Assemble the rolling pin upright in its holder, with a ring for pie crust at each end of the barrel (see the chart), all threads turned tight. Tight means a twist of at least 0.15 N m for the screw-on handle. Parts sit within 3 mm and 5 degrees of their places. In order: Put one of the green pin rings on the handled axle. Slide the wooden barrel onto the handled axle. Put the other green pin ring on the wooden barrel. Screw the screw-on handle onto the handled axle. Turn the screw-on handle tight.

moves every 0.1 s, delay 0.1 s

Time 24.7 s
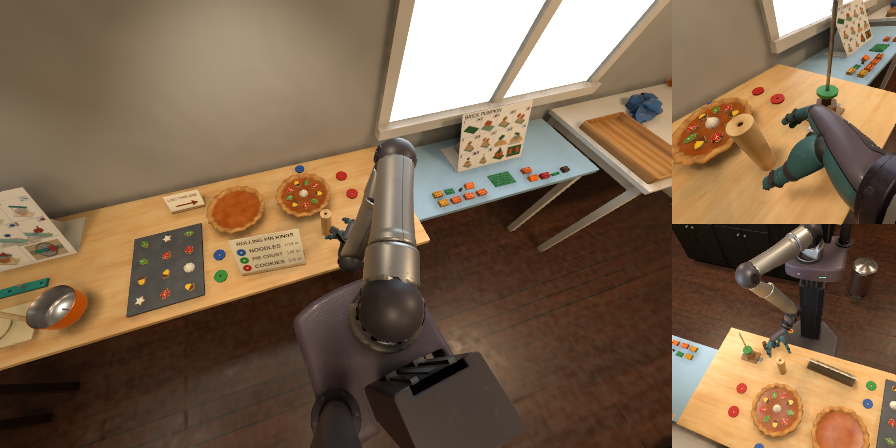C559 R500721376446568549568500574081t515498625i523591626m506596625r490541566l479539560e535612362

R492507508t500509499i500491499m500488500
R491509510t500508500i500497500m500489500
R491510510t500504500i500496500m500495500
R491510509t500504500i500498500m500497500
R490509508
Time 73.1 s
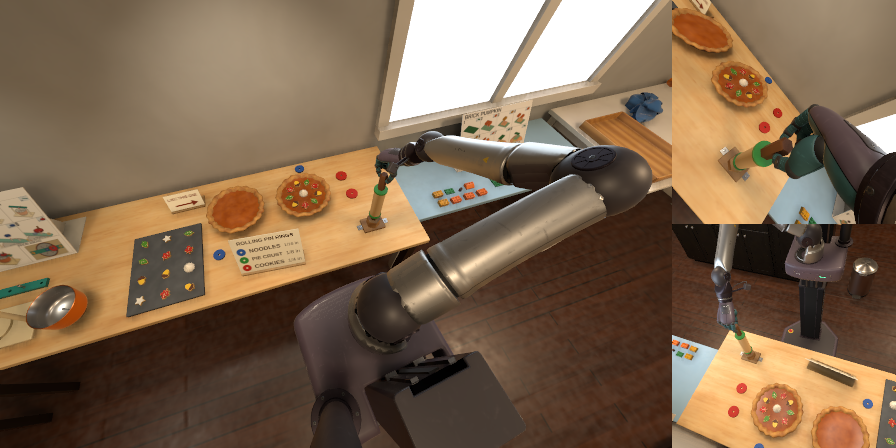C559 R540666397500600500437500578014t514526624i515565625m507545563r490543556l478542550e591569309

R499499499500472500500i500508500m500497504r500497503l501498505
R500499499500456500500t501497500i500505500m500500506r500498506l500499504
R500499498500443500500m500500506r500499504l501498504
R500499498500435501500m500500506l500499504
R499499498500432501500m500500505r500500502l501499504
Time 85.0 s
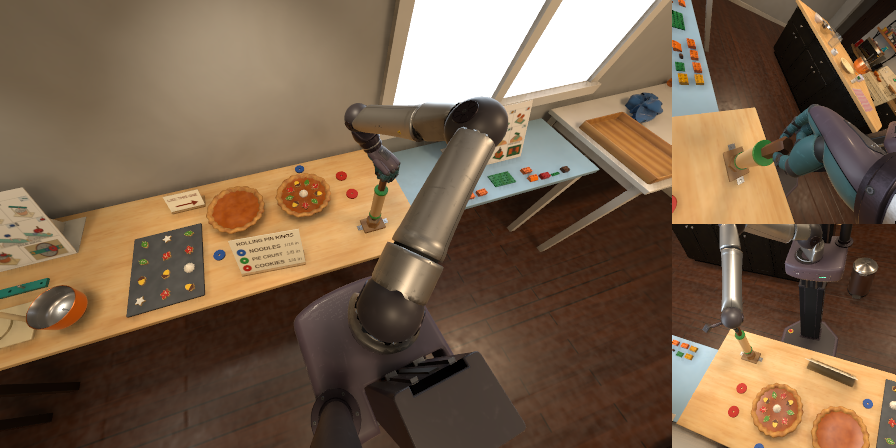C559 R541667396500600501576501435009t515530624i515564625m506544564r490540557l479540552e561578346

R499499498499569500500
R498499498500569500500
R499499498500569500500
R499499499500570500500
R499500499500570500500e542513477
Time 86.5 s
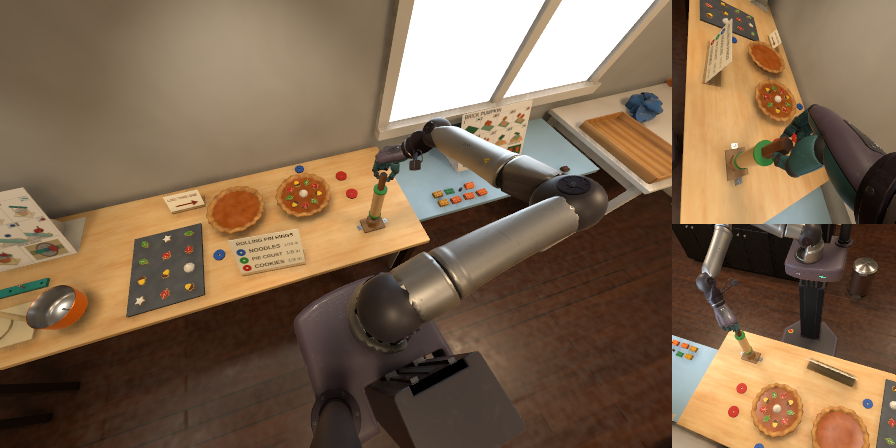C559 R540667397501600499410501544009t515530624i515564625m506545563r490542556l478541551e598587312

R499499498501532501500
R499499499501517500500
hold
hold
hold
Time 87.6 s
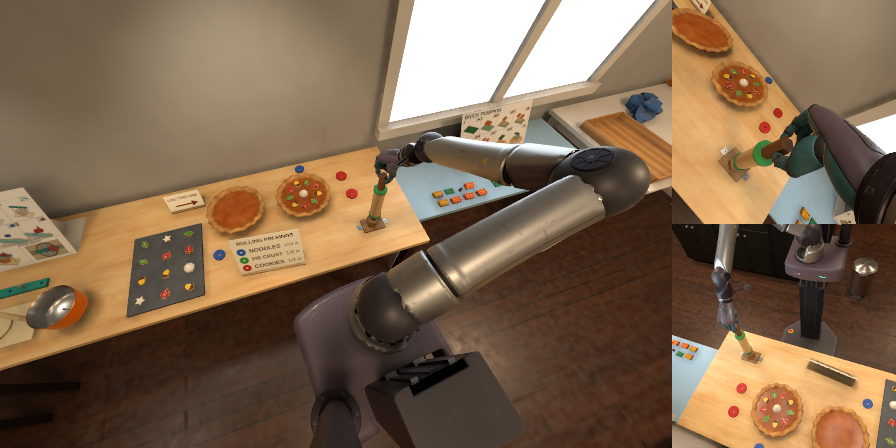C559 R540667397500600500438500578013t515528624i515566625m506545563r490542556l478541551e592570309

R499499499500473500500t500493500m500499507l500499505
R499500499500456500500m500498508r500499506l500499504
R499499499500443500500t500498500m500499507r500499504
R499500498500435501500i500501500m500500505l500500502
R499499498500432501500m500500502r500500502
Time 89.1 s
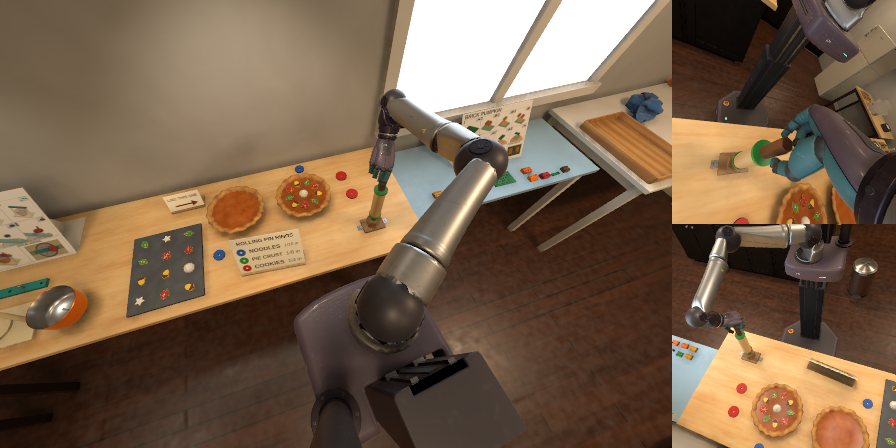C559 R540667396499600501492500400022t515520624i515573625m506543574r490540566l478540559e572595345

R501498499500431499500
R501498498500431499500
R502498499500431499500
R501498499500431499500
R501499500500431500500
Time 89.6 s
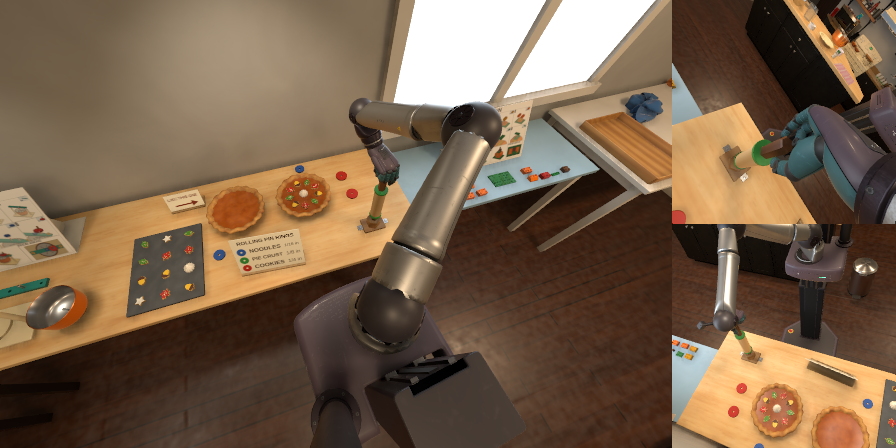C559 R541667396500600501585501447022t515520624i515573625m506543574r490540566l478540559e561574343

R500499499500431500500
R499499499500431500500
R499499499500431499500
R499499499500431499500e529481459
R499499499500433500500
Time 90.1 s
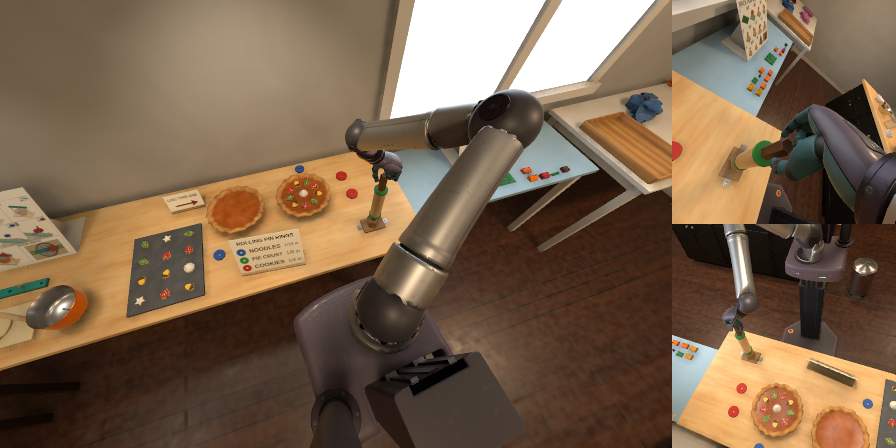C559 R541667397500600500595500532023t515520624i515573625m506543574r490540566l478540559e567565333

R499499499500440500500
R499499499501451500500t500505500i500495500
R499499499501467501500t500511500i500489500e518498476
R499499499501481501500t500511500i500489500
Rt500502500i500498500
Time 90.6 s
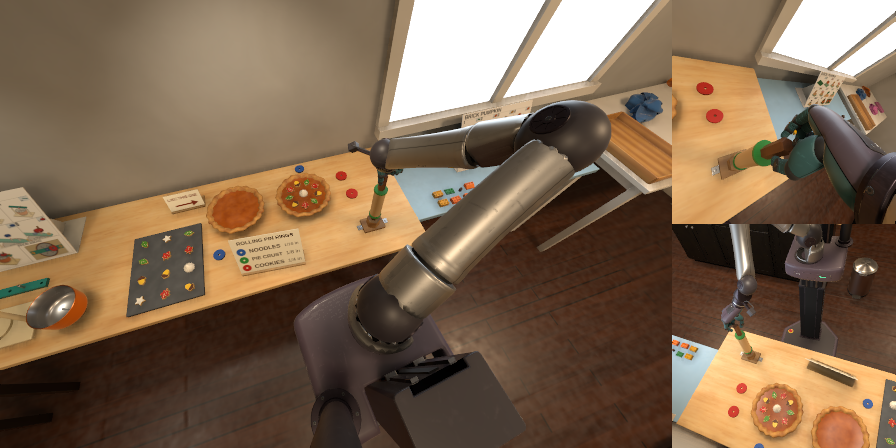C559 R541667397501600500542500591016t515525624i515569625m506543574r490540566l478540559e577560319

R500499499500499500500t500506498i501493498m500500499r500500498l501500499
R500499499500513500500t501513496i502487495m500500497r500500497l501500497
R501499499500528500500t501516495i502484495e488502518
R500499499500545500500t502516495m500500497r500500497
R501499499500558500500m500500497r500500497l500500498
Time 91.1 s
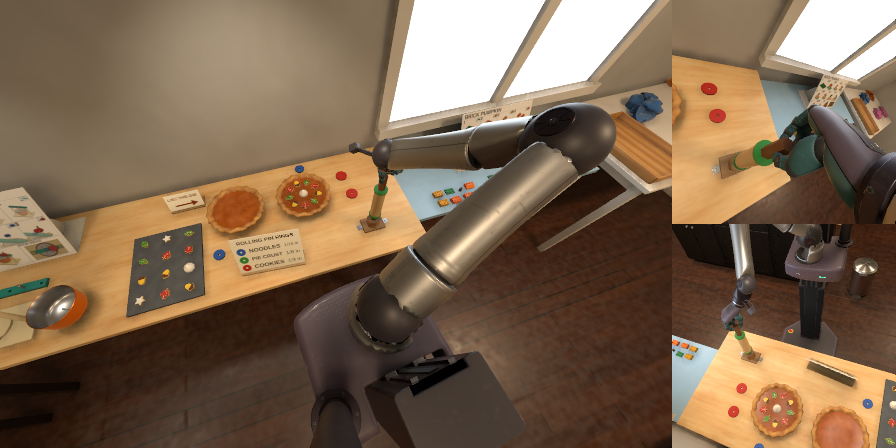C559 R541667397500600500547500588009t514529624i515563625m506543572r490540564l479540557e577560320

R500499498500565499500m500500497l500500498e469515544
R500499498500569499500m500500497r500500497l500501498
R499499497500570499500
R499499497500570499500m500500497r500501497l500501498
R499499496499570499500e482529532
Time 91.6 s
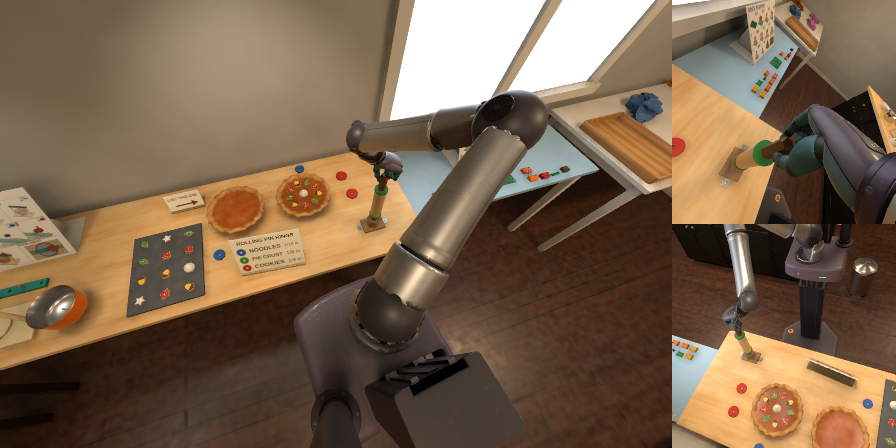C559 R541667397499600501600501509009t515530624i515563625m507543567r491540559l479541554e564568338

R499499497499570500500m500500497l500501498
R499499497499570500500m500501498r499501498l500501498
R499499498499569500500
R499499498499569500500
R498499498500569500500m500501499r500502499
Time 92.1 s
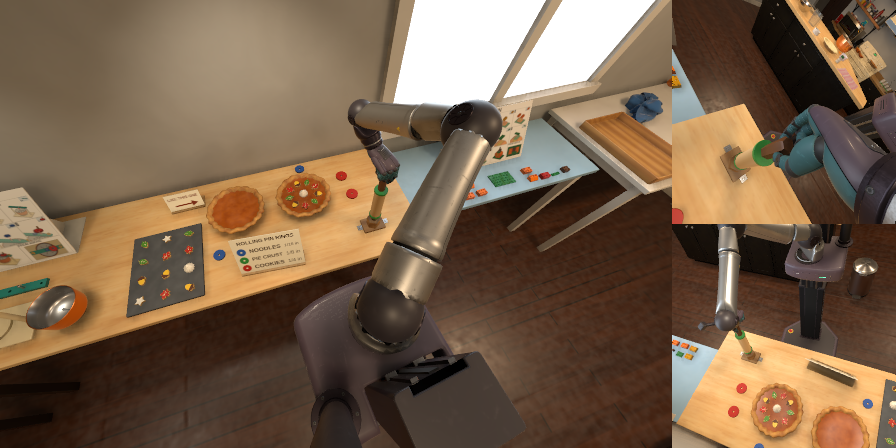C559 R541667396500600500561500421009t515530624i515564625m507544564r490541556l478542551e561580347

R498499499500569500500
R499499499500569500500
R499499499500569500500
R499499499500570500500e542512476
R499499499500570501500e556521466
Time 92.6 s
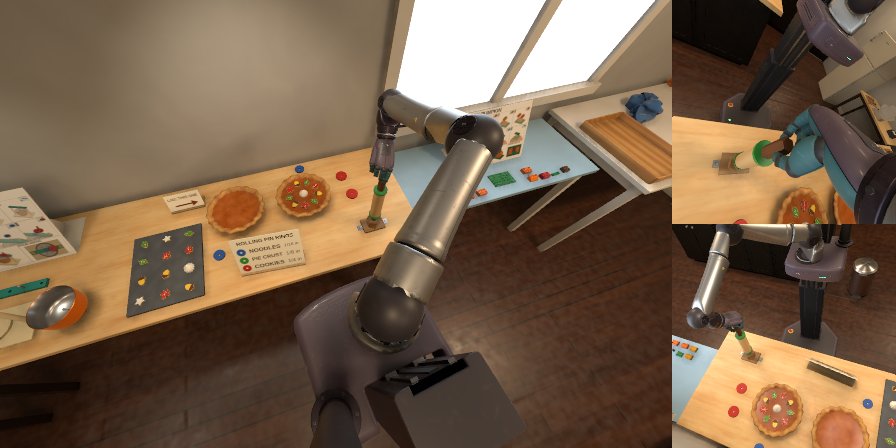C559 R540667396501600500468501405010t515530624i515564625m507545563r490543556l478542551e570585343

R499499499500570501500e565531456
R499499499500570501500e566536447
R499499500501570501500e558525441
R499498500501570500500
R499499500501570500500e533490443
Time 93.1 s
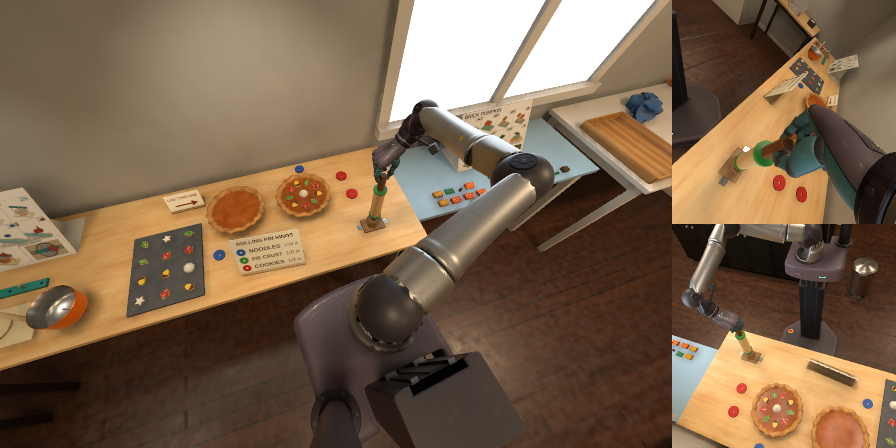C559 R540667396501600499403500476009t515530624i515564625m507545563r490543556l478542551e594594324

R499499500501569500500
R499499500502568500500
R499499499502560500500
R499499498502550500500
R500499498502532501500
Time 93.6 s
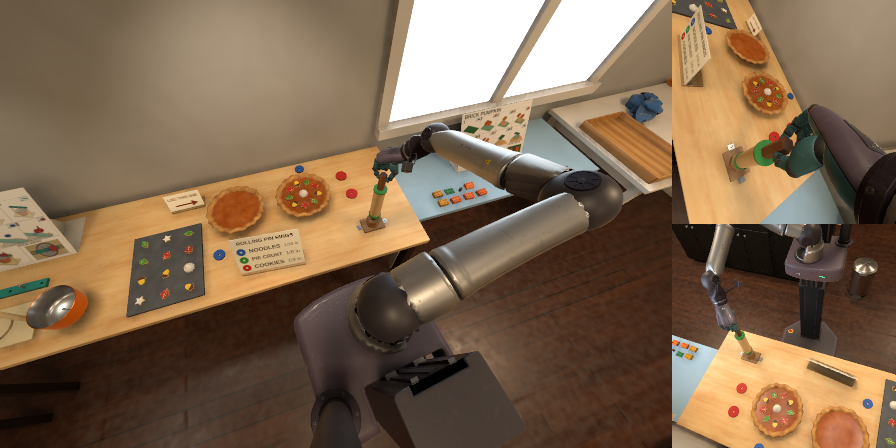C559 R540667397501600499424501565009t515530624i515564625m507545563r490543556l478542551e594575310

R500499499501517501500
R500499499
hold
hold
hold
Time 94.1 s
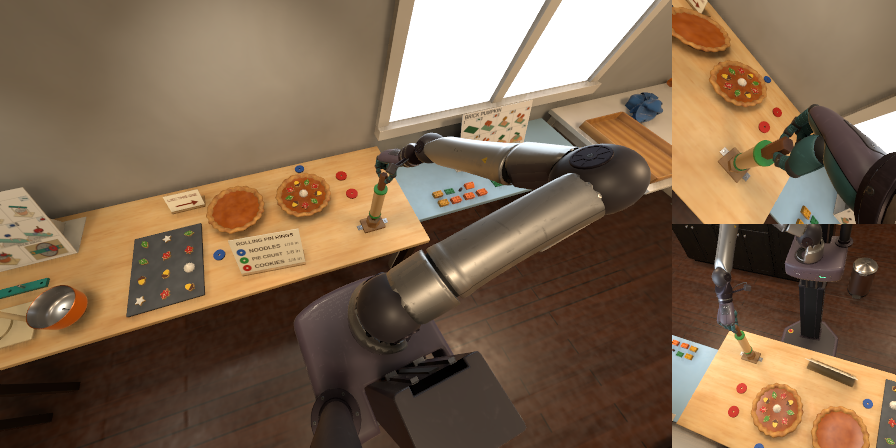C559 R540667397499600500440500580009t515530624i515564625m507545563r490543556l478542551e590569309

R499499498500498499500t501508498i501492498
R499499499500497499500t501500500i500499500
Rt500498500i500502500
R499499499500496500500t500496500i500504500
R499499499500486500500t500494500i500507500m500500502r500499502l500499501
R499499498500472500500t500493500i500507500m500499507r500497503l501497503
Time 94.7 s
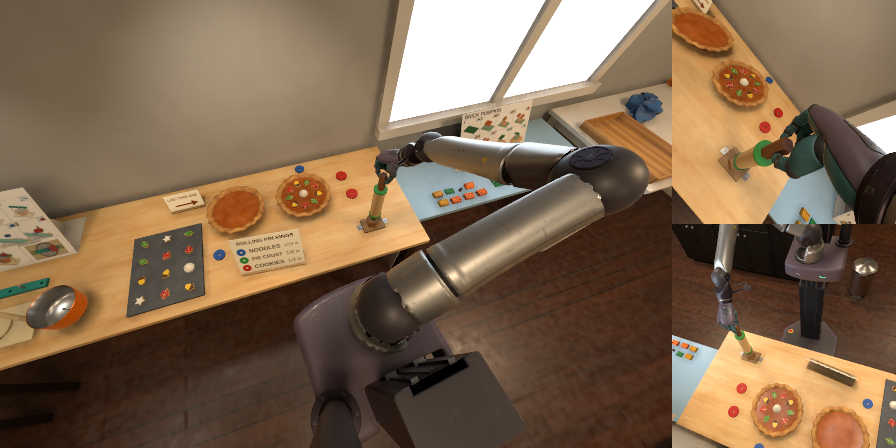C559 R540667397500600500436500577015t515526624i515567625m507545563r490543556l478542551e592571309

R500499499500456500500t500496500m500498507r500498506l500499504
R500499498500443501500m500499507r500499504l500499503
R499499498500436501500m499500505l500499506
R499499498500432501500r500500502
R499499498500431501500m500500502r500500502l501500504
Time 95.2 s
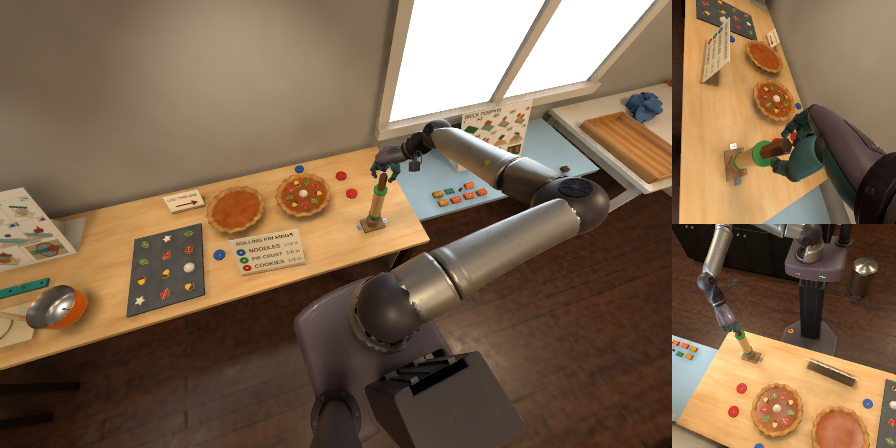C559 R540667397501600500402501519022t515521624i515573625m506543573r490541561l478539557e598596318

R499500498500430500500r500500502
R499499498500430500500m500500501r500500502
R499499497499431500500r500500502
R499498497499431499500r500500502
R499499498499431499500e455489538
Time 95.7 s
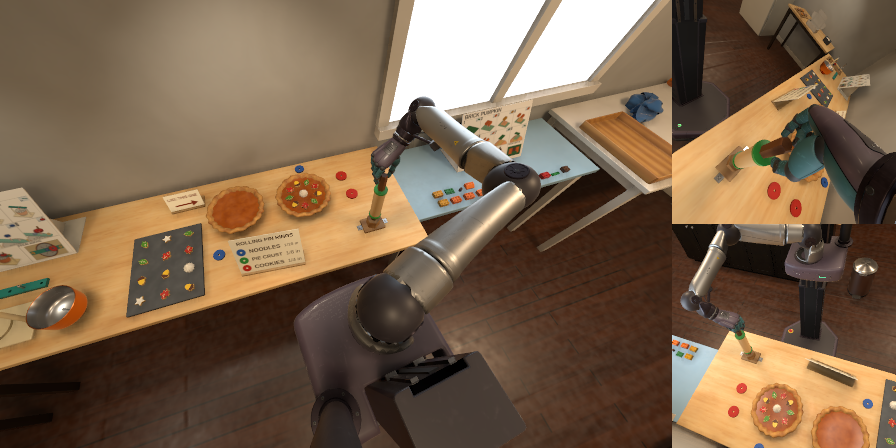C559 R540667396499600501431500428022t515521624i515573625m506543574r490540565l479539560e584602338

R499499498500431499500e451468533
R500498499500431499500e449453525
R500497499500430499500e451447516
R501497499500430499500e455447508
R501498498500431499500
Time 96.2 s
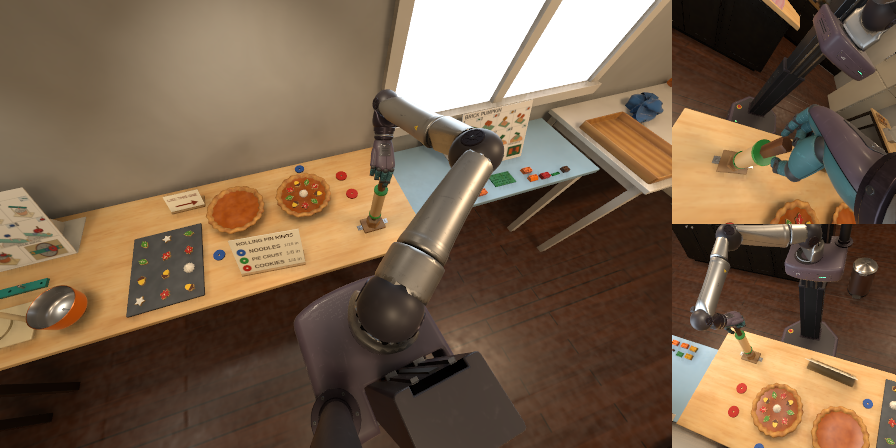C559 R540668396499600501522501403022t515521624i515573625m506543574r490541566l479539560e565586347

R502498498500431499500
R502499499500431499500
R501498499500431499500
R500499500500431500500
R499499500500431500500
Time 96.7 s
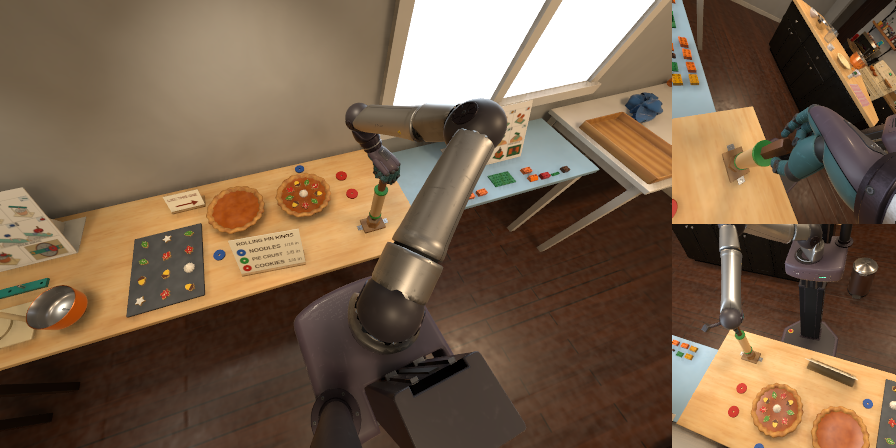C559 R541667396500600501594501465022t515521624i515573625m506543574r490541566l479539560e562572341

R499499499500431500500
R499499499500431499500
R499499499500431499500e528480459
R499499499500433500500
R499499498500440500500
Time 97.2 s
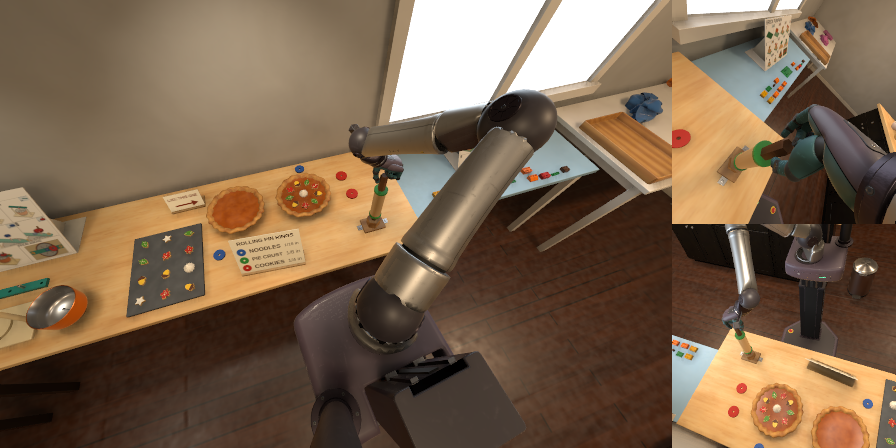C559 R541667397500600500580500560022t515521624i515573625m506543574r490541566l479539560e572562327

R499499498501451500500t500504500i500495500e526495465
R499499499501467501500t500511500i500489500
R500499499501481501500i500489500
Rt500502500i500497499
R500499499500499500500t501510498i501489497m500500498r500500499l500500498
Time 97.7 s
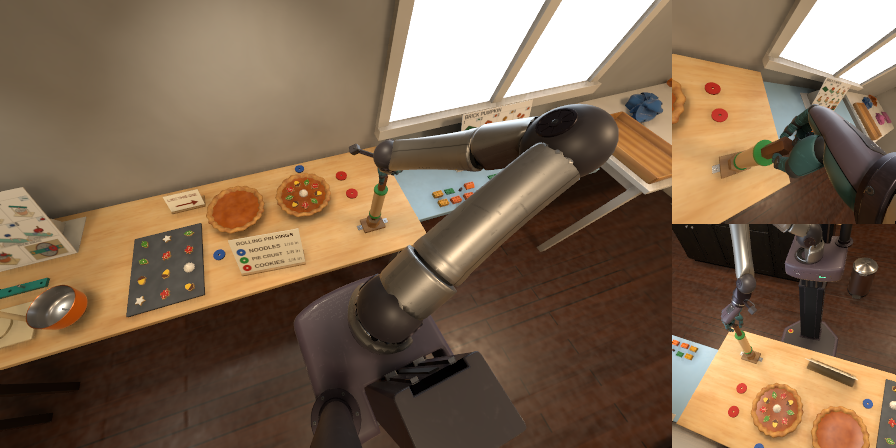C559 R541667397500600500536500593010t515529624i515565626m506543574r490541566l479539560e579560317

R500499499500513500500t502520493i503480492m500500497r500500497
R500499499500528500500t503526490i504475490l501500497
R500499499500546500500m500500497r500500497e479506532
R500499499500559500500t503526490i504475490m500500497r500500497l501501498
R500499499500567499500m500500497l500500498
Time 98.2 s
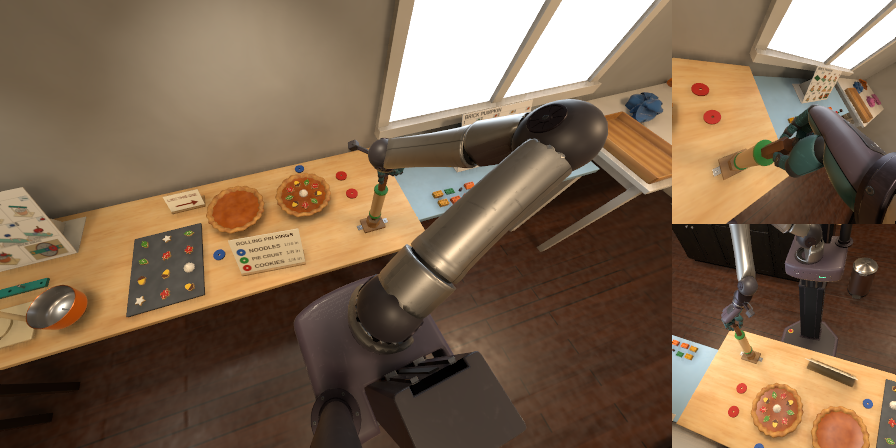C559 R541667397499600500564501577008t515530624i515563624m506544570r490540562l479539557e573562325

R500499498500570499500m500500497r500500497l500500498e469520544
R500499497500571499500m500500497l500500498
R499499496499571499500m500500497r500501497l500501498
R499499496499571500500
R499499497499571500500t504526490m500500497l500501498e488531527
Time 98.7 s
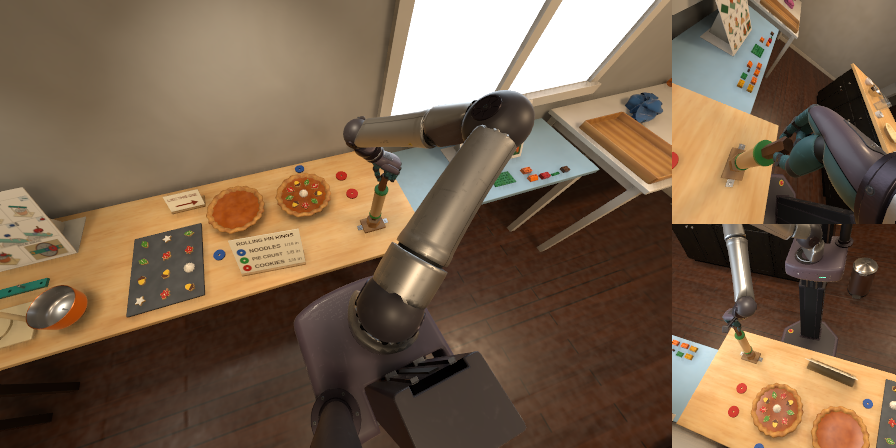C559 R541667397499600501600501498008t514530624i516563625m506544566r490541559l479540554e564568338

R498499498499571500500m500501498r499501498
R499499498499571500500
R499499498499571500500
R498499498500571500500
R498499498500570500500
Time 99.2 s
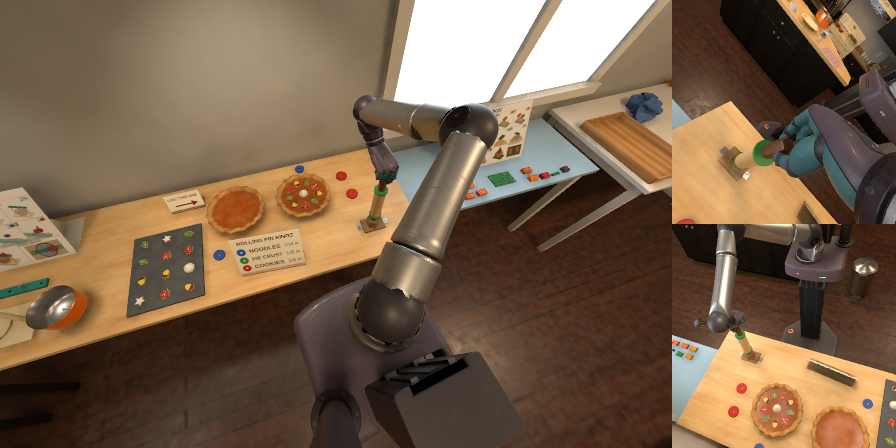C559 R541667396500600500542500409009t514530624i516563625m506545563r490542556l478541552e562582347

R499499499500570500500
R499499499499570500500e532510484
R499499499500571501500e546514474
R499500499500571501500e559524463
R499499499500570501500e565532453
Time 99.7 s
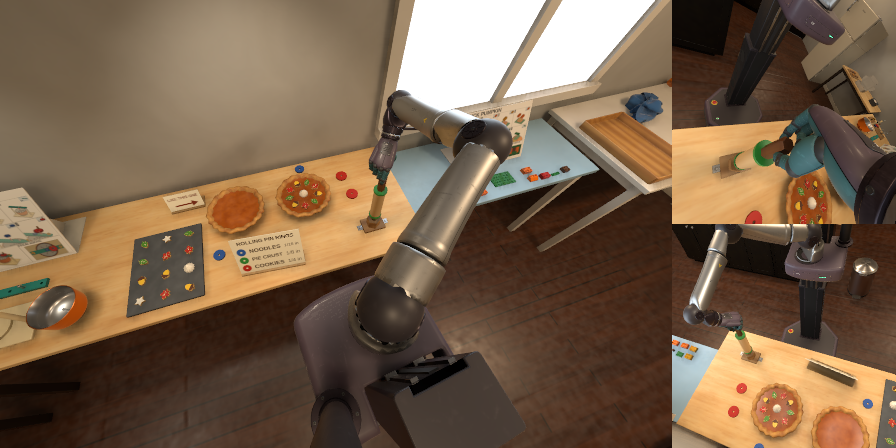C559 R540668396501600500445501416009t514530624i516563625m506545563r490542556l478541552e577587340

R499499500500562501500t505526490m500500499r500501499l500501499e559535452
R499498500500553501500e546526456
R499498500501542500500
R499499500501534500500
R499499499501530500500
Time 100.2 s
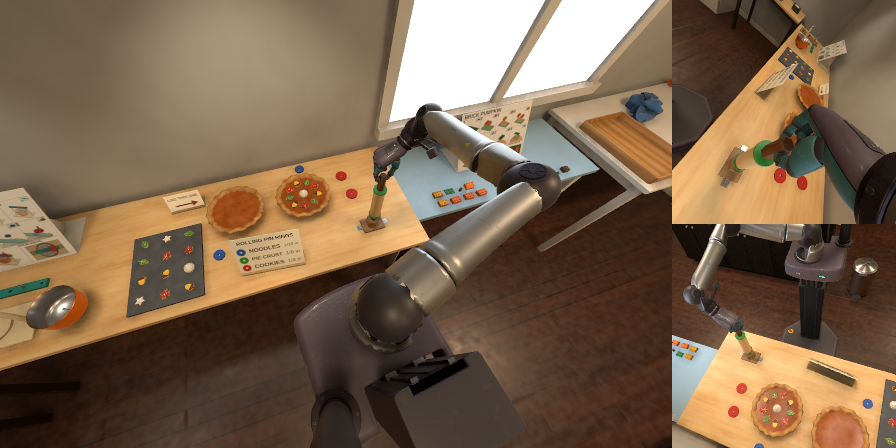C559 R540668397500600499402500481008t512530624i516563625m506545562r490543555l478542551e594595324

R499499499501528500500t508527490
R499499499501528500500
R499499499500526500500t511527490
R499499499500519500500
Rt514527490i503477491
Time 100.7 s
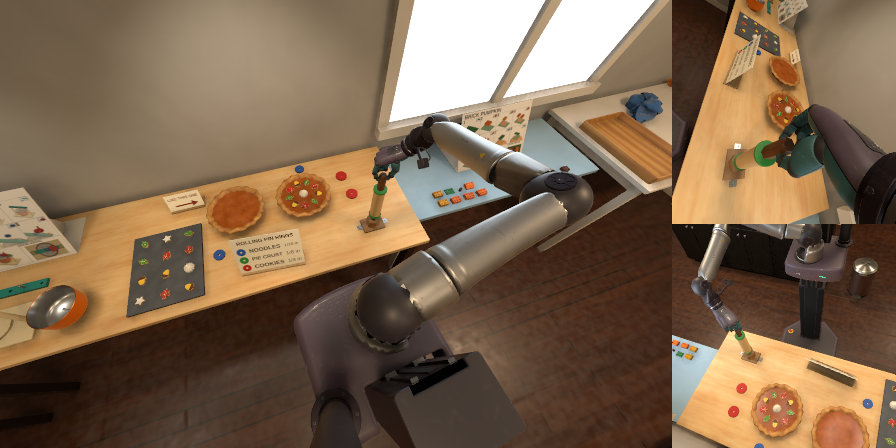C559 R540668397500600500402500520008t508530623i517562625m506545562r490543555l478542551e597590316

hold
Rt515527489
R499499499t514528489i499476490
hold
hold
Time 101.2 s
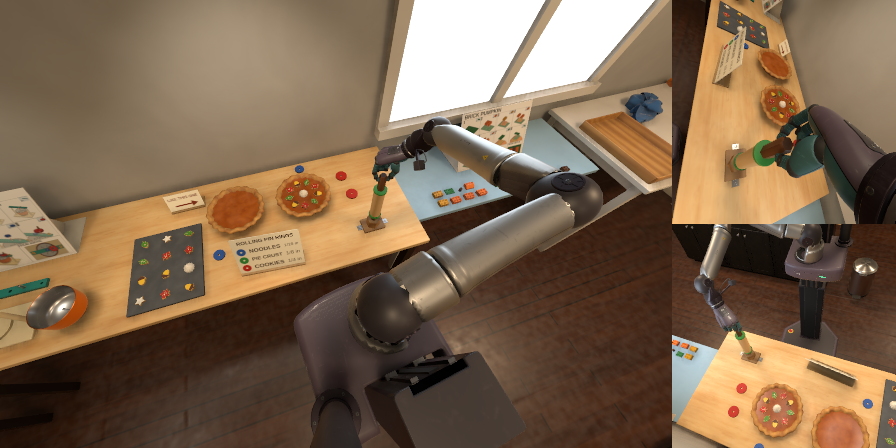C559 R540668397500600500403500525008t511530623i519562625m506545562r490543555l478542551e597589315

Rt515528489i501477490
R499499499501497500500t508515496i500488496
R499499499501489500500t499500500i501500500
R499499499500487500500t500498500i501502500
R499499499500490500500t500496500i501504500
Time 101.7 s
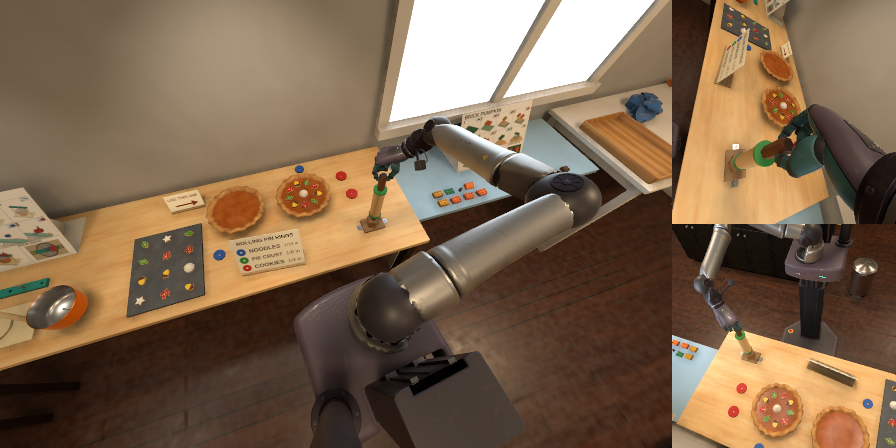C559 R540667397500600500402500518011t510528624i519563625m506545562r490543555l478542551e597591317

R499497499t501489499i499511500m500499503r500499502l500499501
R499491498t503486500i497513500m500499507r500498506l501497503
R500482498t504491500i497509500m500498507l501498506e500496497
R501473498t503497501m500500506l501498505e503498493
R507468495i499501500m500500505r500500502l500500502e506500489
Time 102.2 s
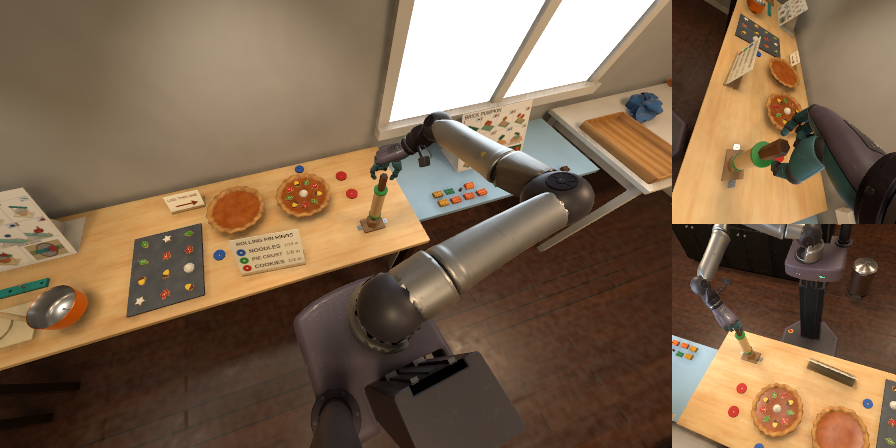C559 R540664397500600500401500512029t514515624i516576625m506543569r490541561l479540555e597591317

R517468491i499501500m500501504r500500502l500500502
R529473485r500500502
R540479479r500500502l501499502
R545484476r500500502l500500502
R544488477r500500502l500500502
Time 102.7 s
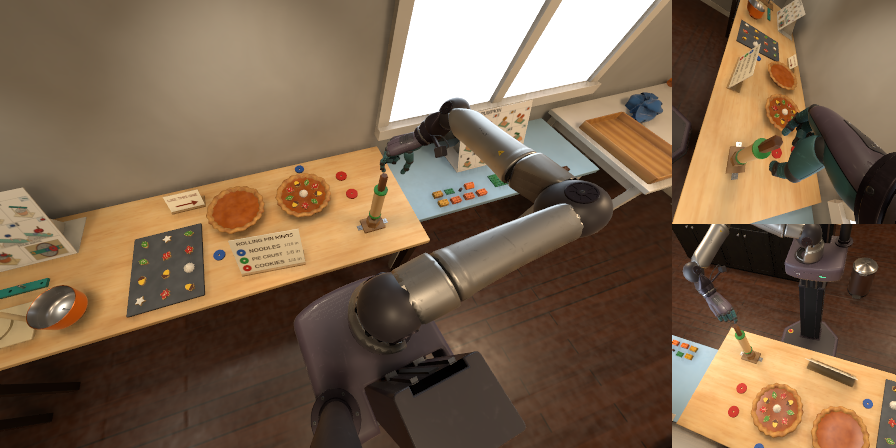C559 R550653392500600500401500512030t514516625i515577625m506544574r490540564l479539558e601589307

R537491481r500500502
R527494486
R517496491
hold
hold
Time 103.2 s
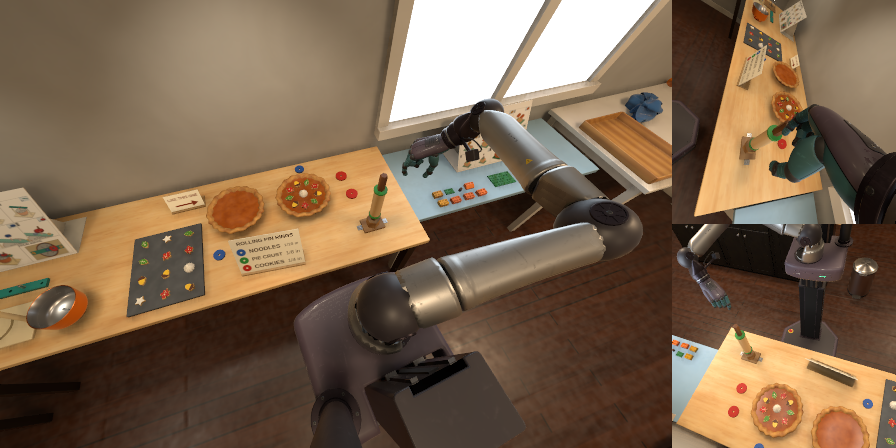C559 R563650386500600500401500512030t514516625i515577625m506544574r490540566l478539560e603588300

hold
hold
hold
hold
hold
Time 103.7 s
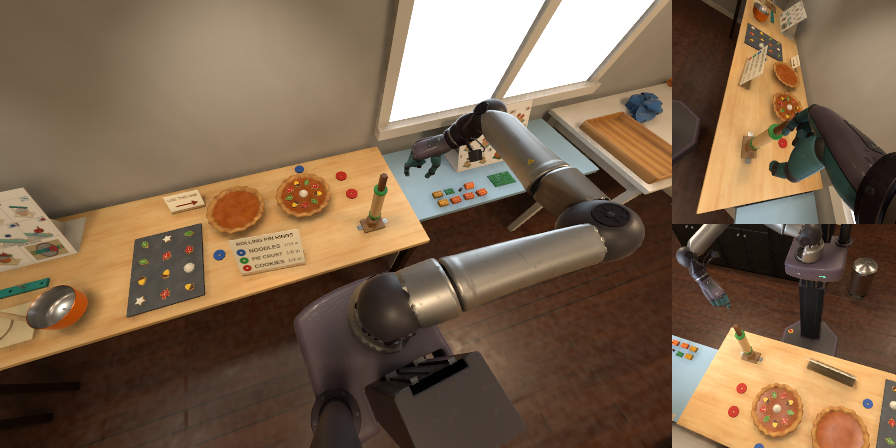C559 R564650386500600500401500512030t514516625i515577625m506544574r490540566l478539560e604588300

hold
hold
hold
hold
hold
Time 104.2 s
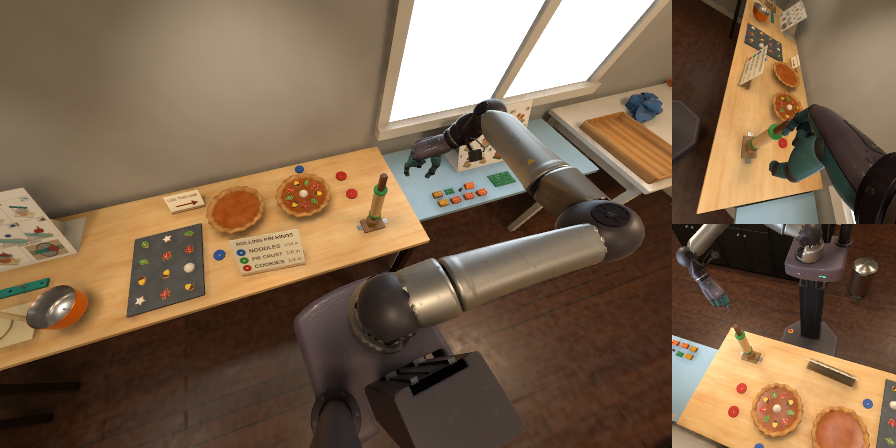C559 R564650386500600500401500512030t514516625i515577625m506544574r490540566l478539560e604588300

done
